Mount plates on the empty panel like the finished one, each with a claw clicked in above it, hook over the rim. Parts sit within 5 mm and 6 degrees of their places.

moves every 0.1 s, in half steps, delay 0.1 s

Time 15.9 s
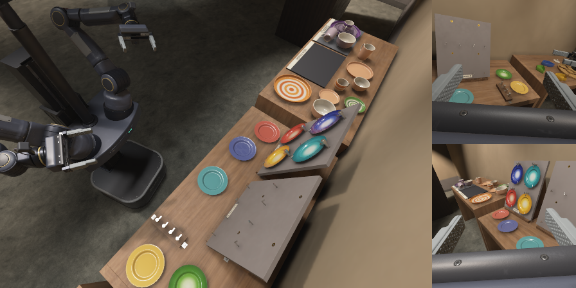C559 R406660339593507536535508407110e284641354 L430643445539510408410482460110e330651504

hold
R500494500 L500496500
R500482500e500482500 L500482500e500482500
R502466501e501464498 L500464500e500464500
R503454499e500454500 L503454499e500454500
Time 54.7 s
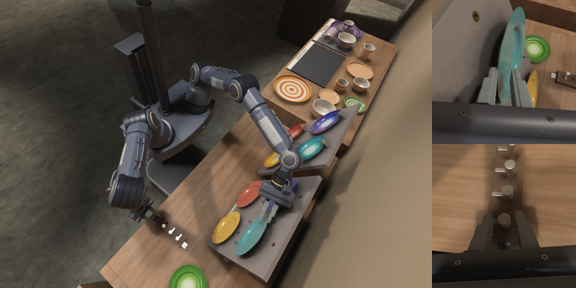C559 R445771299559575468452500412029e443659299 L554691285471565429408501538017e534641395

R502504501498500499470 L514502494509472500500
L512494504507478499500
R501498503500500500500 L508484515505484498500
L505474528503492499500
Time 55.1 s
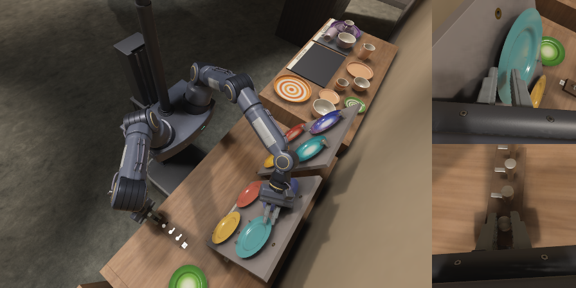C559 R446773299559574468453500412017e443661298 L557692284486570430402499519017e528639393

L504470531
L501480523
hold
R499498502
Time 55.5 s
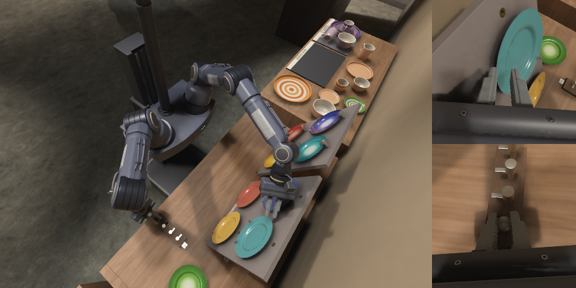C559 R446773299559574469453500412016e443661298 L558687289489570430401500516017e527633397

hold
R499496502 L498498508500500500533
R499478502 L491498529504502500500
R502460505497498501500 L481498556508504502500
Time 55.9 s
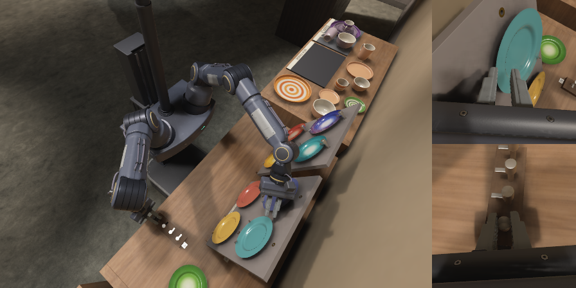C559 R446773299559574469453500412016e443661298 L558687289489571430401499516017e526632397

R517456511493486505500e525458518 L480502592511508501500e488444548
R538464523486472509500 L484510619512510502500
R573472537482456508500 L492510630511506501500
R600476551481448506500 L496506630
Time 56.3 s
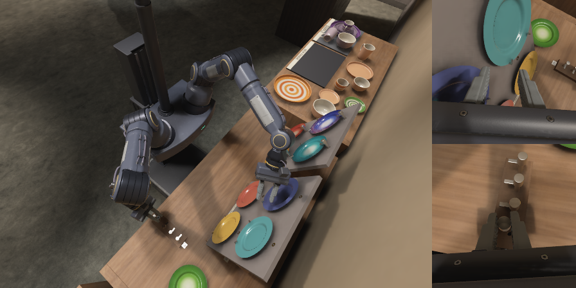C559 R450765301560575471462494407016e448652302 L555688306485575436402497520045e525621408

R610478557480446503500 L498498626498498499500
R615476557479448500500e578474544 L499492624491496500500
R618472554480450496500e577470551 L500488627489494499500
R619466553477452492500e568466555 L500488623489492499500
